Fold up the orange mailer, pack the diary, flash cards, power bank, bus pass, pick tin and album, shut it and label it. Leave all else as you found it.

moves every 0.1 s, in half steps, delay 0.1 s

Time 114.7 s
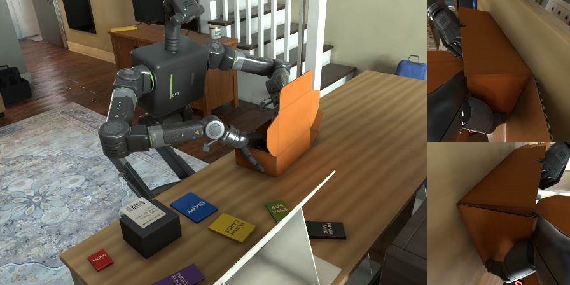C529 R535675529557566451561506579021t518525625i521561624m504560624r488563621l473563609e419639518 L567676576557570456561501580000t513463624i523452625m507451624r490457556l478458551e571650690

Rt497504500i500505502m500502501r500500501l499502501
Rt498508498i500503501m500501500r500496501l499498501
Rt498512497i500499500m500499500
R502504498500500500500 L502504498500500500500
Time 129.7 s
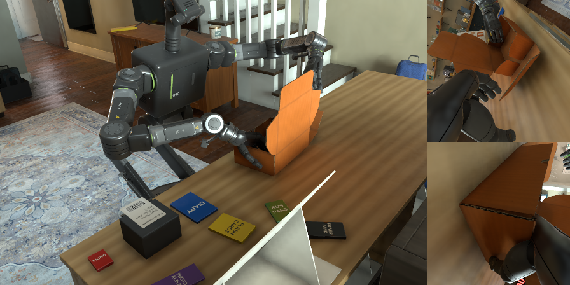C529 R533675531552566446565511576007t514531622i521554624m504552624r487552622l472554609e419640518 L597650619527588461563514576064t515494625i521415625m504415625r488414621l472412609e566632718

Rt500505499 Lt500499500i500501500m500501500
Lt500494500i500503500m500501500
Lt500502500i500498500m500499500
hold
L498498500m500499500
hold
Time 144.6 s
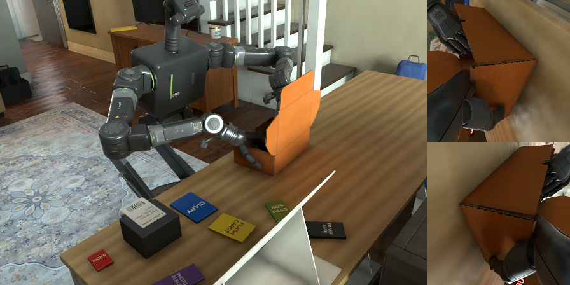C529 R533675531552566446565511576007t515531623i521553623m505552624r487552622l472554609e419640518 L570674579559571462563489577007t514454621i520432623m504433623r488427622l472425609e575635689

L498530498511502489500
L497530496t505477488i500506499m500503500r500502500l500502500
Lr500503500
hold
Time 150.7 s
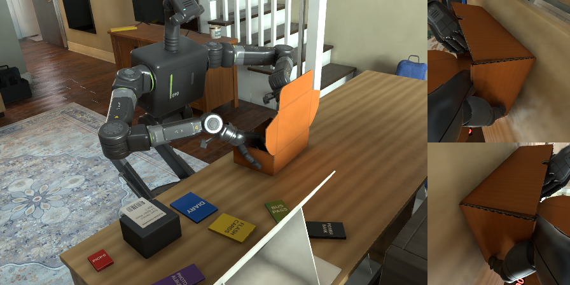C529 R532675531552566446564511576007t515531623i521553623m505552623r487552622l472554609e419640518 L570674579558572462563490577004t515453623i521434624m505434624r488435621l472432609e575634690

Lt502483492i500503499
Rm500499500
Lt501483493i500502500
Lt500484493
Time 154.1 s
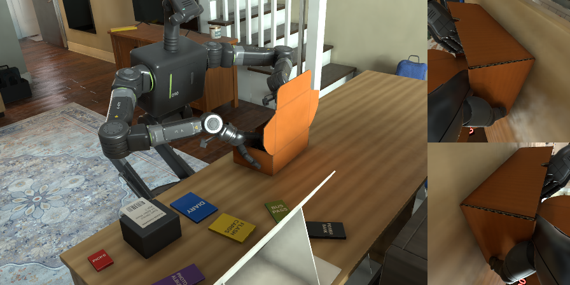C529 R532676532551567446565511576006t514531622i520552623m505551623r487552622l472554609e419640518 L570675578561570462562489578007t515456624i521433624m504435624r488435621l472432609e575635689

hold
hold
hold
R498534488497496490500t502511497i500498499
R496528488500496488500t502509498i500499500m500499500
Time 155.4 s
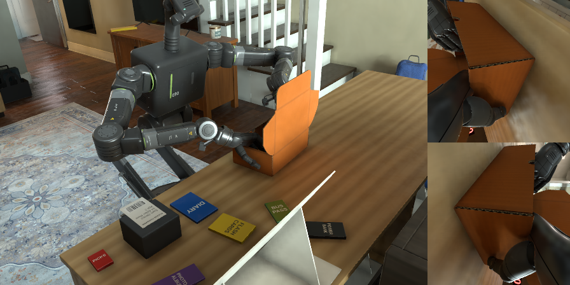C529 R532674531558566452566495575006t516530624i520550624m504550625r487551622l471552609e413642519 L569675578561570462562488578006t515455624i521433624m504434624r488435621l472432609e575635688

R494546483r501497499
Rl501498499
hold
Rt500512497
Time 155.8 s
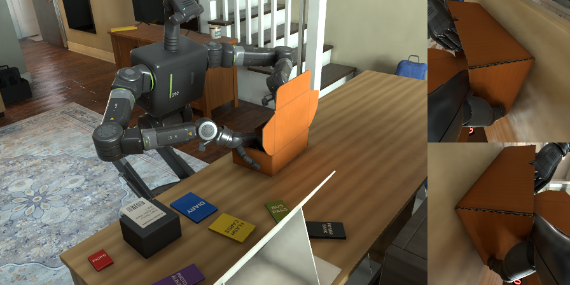C529 R531675531558566453566495575006t516529624i520550623m504550625r487551622l472551610e414642519 L569675578561570462561488578006t515455624i521433624m504434624r488435621l472432609e575635688

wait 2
R494542483t500506499i500499500m500498499r500499499l501499500 L512538502t501494498
Rt501500500i500501500m500500501r500501500l500501500 Lt500501500
R494540485t500499500m500501500 L513536504i500499500m500499500r500499500l500499500
R494538485t500499500i500502500m500502500r500502500l500502500 L513532504t500501500i500498500m500498500r500498500l500498500
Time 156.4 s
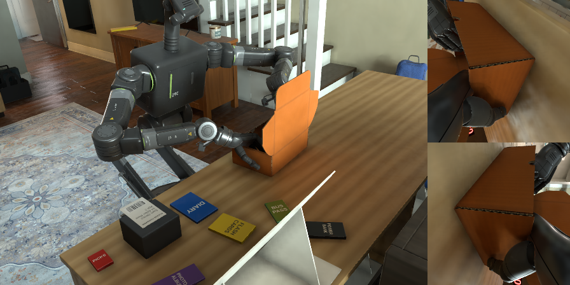C529 R531675531558566453566495575007t516528624i520550623m503550626r487551622l472551610e413642519 L569675578561570462562488578008t515456624i521433624m504434624r488435621l472432609e575635687

R494528487495494493500t500498500i500503500m500502499r500502500l500502500 L510524503489506495500t500501500i500497500m500497500r500497500l500497500
R493518491491494495500t500497500i500503500m500503500r500503500l500503500 L508514499484506498500t500502500i500496500m500496500r500496500l500496500
R491508495492494497500t500493500i500512501m500514500r500510500l500509500 L506506497482506500500t500515500i500490501m500491501r500491500l500492500
R490496497494494497500t500489500i500517502m500518500r500521500l500519500 L504496497480504505500t501522499i500486501m500487501r500488500l500489500
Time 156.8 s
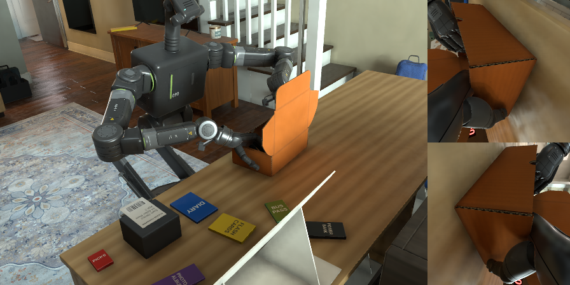C529 R531674531556567451566499575017t516524624i520555624m503556625r487556622l472556609e413642518 L569674577558569458563494577019t515461625i521427625m504429624r488429621l472426609e575636690

R486482504505494493500t499490500i500519502m500519500l500518500 L499484504481504513500t500525499i500490501m500491501r500492500l500492500
R481466509517496494500t499495500l500511500 L492468513487504520500t500513499i500496500m500497500r500497500l500498500
R477444511524496501500t499500500r500505499l501508499e481456494 L486444518497504523500t500504500i500502500m500502500r500502500l500502500
R479426509524496515500t500503500i501502500e499446492 L488426520511502525500i500503500m500503500r500503500l500504500
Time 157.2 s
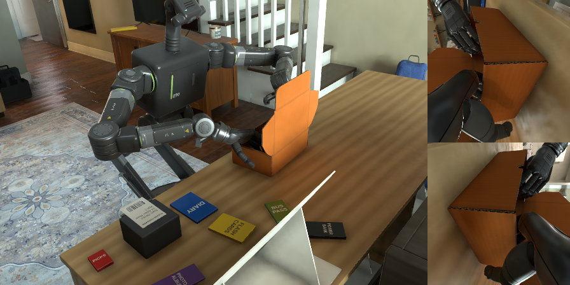C529 R528669531558569457565493576044t515515624i520573626m503574625r487574622l471573610e410639518 L568669577551571451564506576049t515483624i521417625m504420625r488421621l472419609e574635694

R476420503526498527500e513444492 L493420523524502529500i500504500m500504500
R470424502529498535500 L496424531531500534500i500504500
R457436494532500540500i500501500 L498436543533500538500i500505500
R450448490532500540500 L501450552533500538500
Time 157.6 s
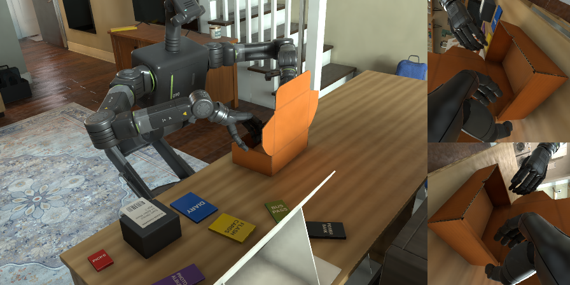C529 R522654532544585472565491575042t515518624i521574626m503575625r487576621l472578609e411629517 L566654583534587464563507577043t515482624i521422625m504424625r488424621l472423609e575626694

R463472493522502527500 L501472538524500527500
L500492518
R496504501
hold
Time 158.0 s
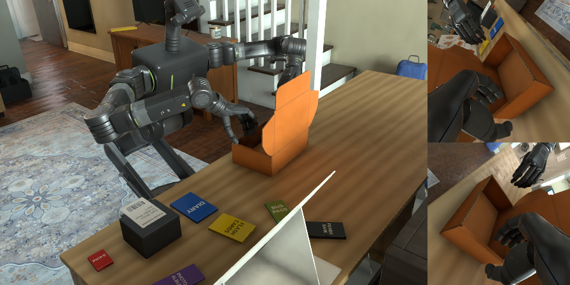C529 R516648532530594483567492574042t515518624i521575626m503575625r487576621l472578609e413624517 L566648590520595476562507578042t515482624i521425625m504425625r488424621l472423609e575622694

R498504500
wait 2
R498506498 L500508502
hold
R498506500
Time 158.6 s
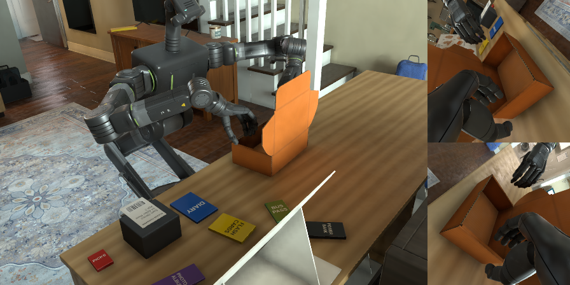C529 R516649531530594483567492574042t515518624i521575626m503575625r487576621l472578609e413624517 L566649590520595476562507578042t515482624i521425625m504425625r488424621l472423609e575622694

hold
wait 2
Li500499500m500501500
Lt500506501i499492501m501510495r500505499
Lt500517501i497482501m501522482r500518489l502513498
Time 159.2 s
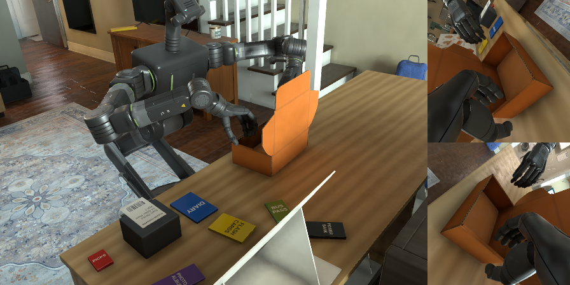C529 R516649531530594483567492574042t515518624i521575626m503575625r487576621l472578609e413625517 L566649590520595476562507578042t515482624i521424625m504425625r488424621l472423609e575622694

Lt500525500i495474499m502529463r502535467l506533483
Lt500524498i496481498m502520458r502530456l506536465
Li497488497m501509473r502515460l503522458
Lm500501487r501502481l501507471
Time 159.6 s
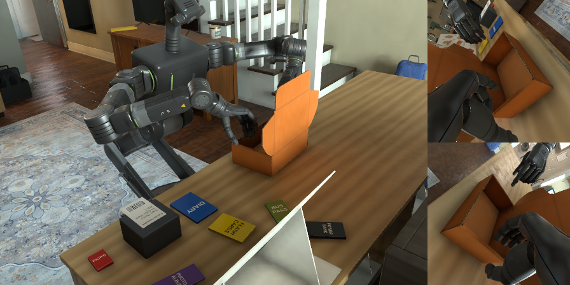C529 R516649531530594483567492574042t515518624i521575626m503575625r487576621l472578609e413625517 L566649590520595476562507578064t515506625i516399625m506455589r489458590l478455592e575622694

Lm500500495r500500494
Lr500499496l501500495
Ri500501500 Ll500499496
Rt500494501i499508501m501492497r500495499l500499500
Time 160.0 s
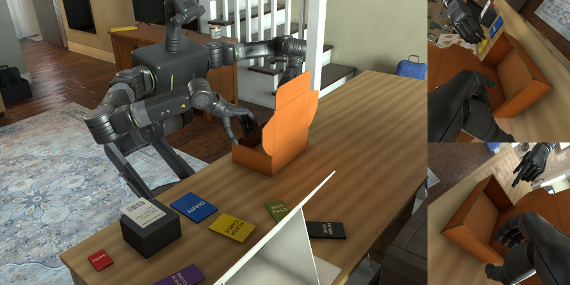C529 R516649531530594483567492574042t515518624i521575626m503575625r487576621l472578609e413625517 L566649590520595476562507578072t515512623i515395624m506456575r490460568l479462561e575622694

Rt500483501i497518501m501475479r501482489l502486498
Rt500475500i495522500m502472463r502465466l506467484
Rt500476498i495519498m502480458r502470456l506464465
Ri497513497m502493471r501486460l503479458
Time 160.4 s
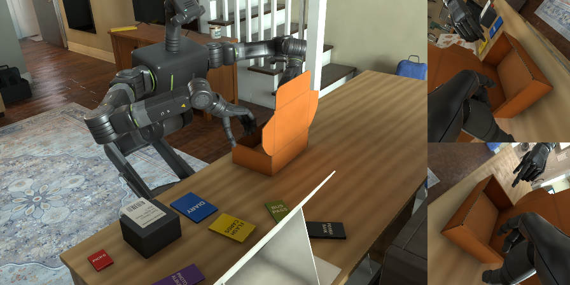C529 R516649531530594483567492574060t515498625i517597626m505547596r489546598l477552600e413625517 L566649590520595476562507578072t515512623i515395624m506456575r490460566l478461559e575622694

Rm500497489l501493471
Rm500499495r501501491
Rl501500497
R490504487500500502500t500504501i500497501r500500498l501501496 L504496516497492506500t500495501i500509501
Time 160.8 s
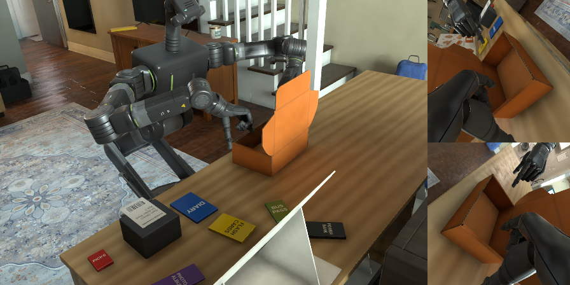C529 R516649531530594483567492574071t515488623i515604624m506543577r490540568l478538564e413625517 L566649590520595476562507578072t515512623i515395624m506456575r490460566l478461559e575622694

R472506459499502508500i500496501 L516486542492474519500t500490502i500515502e486494558
R452512430498504512500i500499500l500500498 L527474569488460532500t500488501i500509501
R435516408497504510500i499500500 L533468582487452538500t500494500i500506500
R422526395499504508500e450502507 L533468584485450538500t500497500
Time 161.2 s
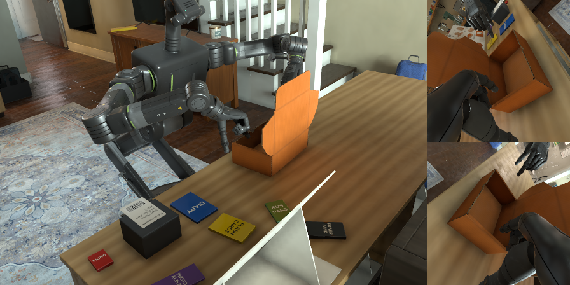C529 R510650522525595481569497573064t515492624i516598626m506543575r490540566l479539560e408625517 L570646599511596473544519588054t515501625i515407625m506456575r490460566l478461559e570622710

R413530394501504504500e446502507 L533472580487452538500t500499500i500501500
R408536399500504502500e445506509 L525476565488462532500t500494500i500505500m500500499r500500499
R407540405500504502500e445510513 L513490535494480517500t500499500i500501500r500500499
R406540412500504500500 L503496510t500499500i500502500
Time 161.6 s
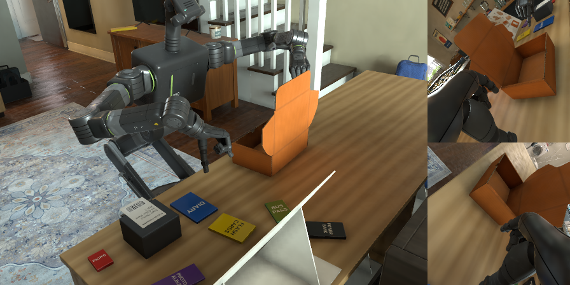C529 R495656503522596481570498571065t515492624i515601625m506543575r490540566l478539560e399626518 L575640612498594467512533594051t515499625i515410625m506456574r490460566l478461559e563623723

R411542421500504500500 Lt500499500i500498500r500500501
R428536443 Lt500499500
R462520473498502502500
R487506494
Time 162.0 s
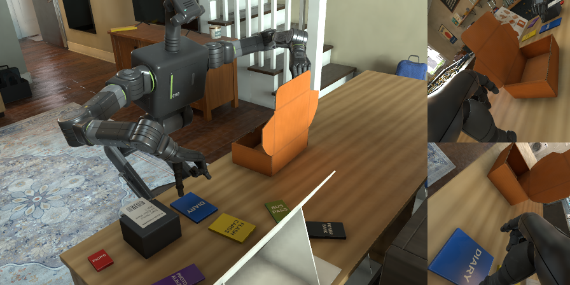C529 R478663487522596481572497569065t515492624i515601625m506543575r490540566l478539560e390628521 L575640613497594466509534594048t515497625i515411625m506456574r490460566l478461559e562623725

hold
hold
hold
hold
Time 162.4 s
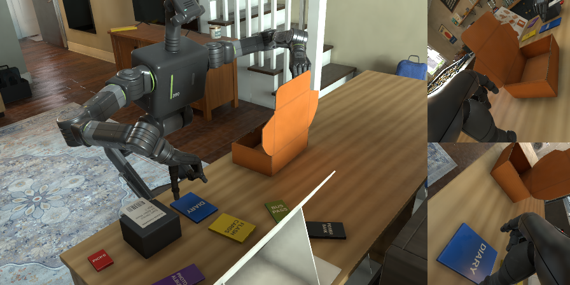C529 R476664486521596480572499569065t515492624i515601625m506543575r490540566l478539560e389628521 L575640613497594466509534594049t515497625i515410625m506456574r490460566l478461559e562623725

R500500502 L498500502
R502498502
hold
L498500502
hold
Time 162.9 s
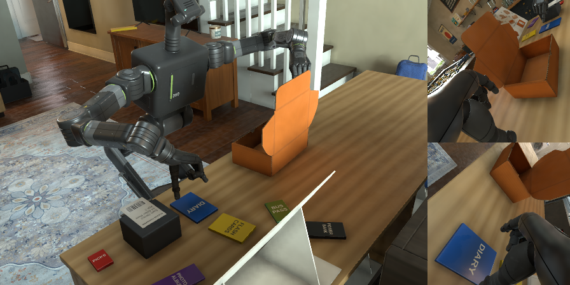C529 R476663486521596480572499569065t515492624i515601625m506543575r490540566l478539560e390628521 L575640614497594466509534594049t515497625i515410625m506456574r490460566l478461559e562623725

R498500502
R498502502
R496522499
R493548495
R493560495
R496554499
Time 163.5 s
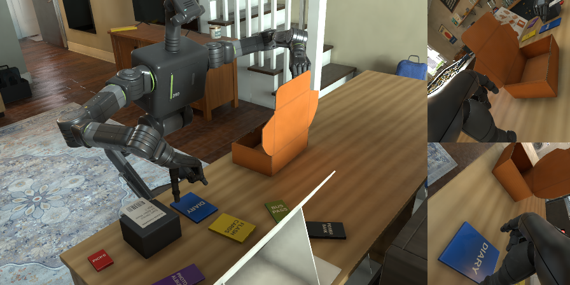C529 R476668486521596480572499569065t515492624i515601625m506543575r490540566l478539560e389629521 L575639614497594466509534594049t515497625i515410625m506456574r490460566l478461559e562623725

R498540500
R498532502
R498528502
R498526502
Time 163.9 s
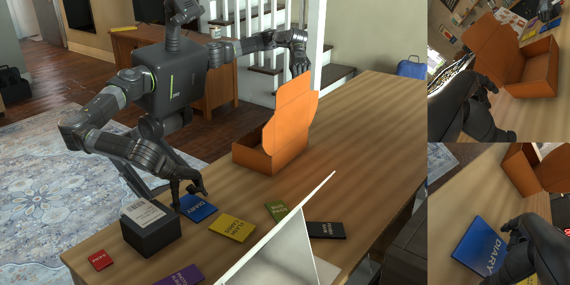C529 R475676485521596480573499569065t515492624i515601625m506543575r490540566l478539560e389632522 L575639614497594466509534594049t515497625i515410625m506456574r490460566l478461559e562623725

R500518500
hold
hold
R498508500t500503500
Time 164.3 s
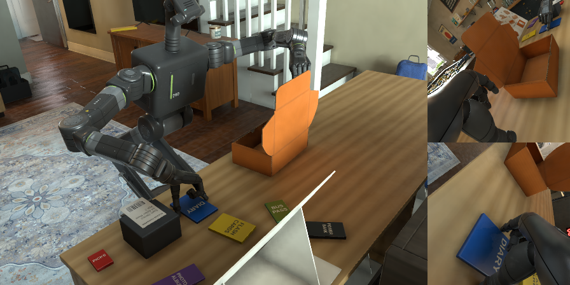C529 R475679486521596480573499569066t515491624i515601625m506543575r490540566l478539560e389633522 L575639614497594466509534594049t515497625i515410625m506456574r490460566l478461559e562623725

R498510500t500507500i500496500
Re498494500
Rt501509501i501495500
Rt501508501i501494501
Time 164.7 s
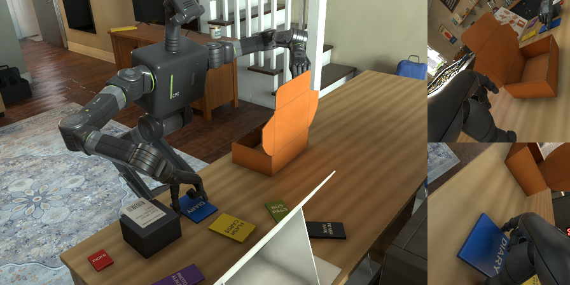C529 R475679485520596479573499569062t513494624i514599625m506543575r490540566l478539560e389633522 L575640614497594466509534594049t515497625i515410625m506456574r490460566l478461559e562623725

Rt502508501i501493501
Ri501493501
R498510502502500500500t502507501
Rt502507500i501493500
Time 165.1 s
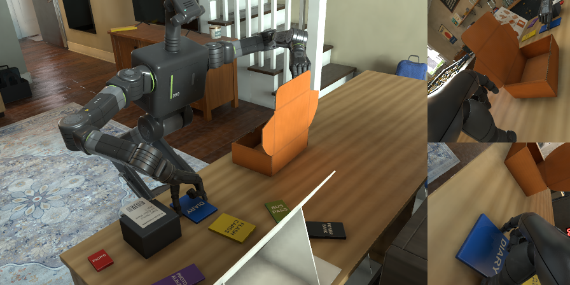C529 R476679486521596479573499569058t513497624i515596625m506543575r490540566l478539560e389632522 L575640614497594466509534594049t515497625i515410625m506456574r490460566l478461559e562623725

R498508500
R498498500i500498501
R500482502t502508501i500492501m500500499l500500499
R503458506t502512502i501485502m500500497r500500497l501500497
R510438515500498498500t500515501i501480501
